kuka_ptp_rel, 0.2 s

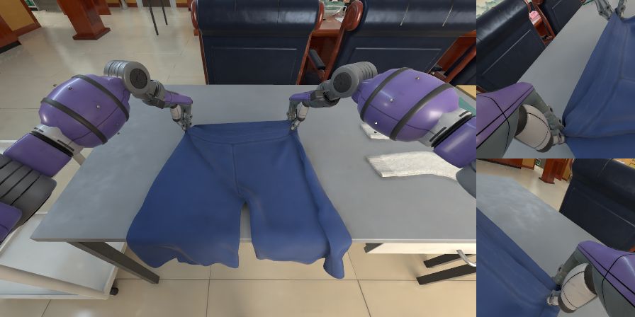R joints 103 39 -70 70 -104 53 -169, 678 -171 818, -6 16 -98, 94 34 0, 0, tips 14 38 124, 22 49 125, 3 48 126, -12 47 122. L joints 93 32 -49 69 65 -65 -11, 676 169 816, -1 0 -100, -82 58 0, 0, tips 15 -41 124, 22 -51 126, 5 -49 126, -12 -47 122. Torso joints 327. Base. Head 0 49. Camera 191 0 1205, 66 0 -75, 0 -100 0

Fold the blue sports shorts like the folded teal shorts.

R: PTP_REL {A1 0.03, A2 0.17, A3 -0.04, A4 0.47, A5 -0.21, A6 0.04, A7 0.38}
R: GRIP(0.4)
L: PTP_REL {A1 -0.11, A2 0.24, A3 0.06, A4 0.41, A5 0.03, A6 -0.03, A7 0.14}
SET_base({forward 56.6, left 0.1, turn_left -0.03})
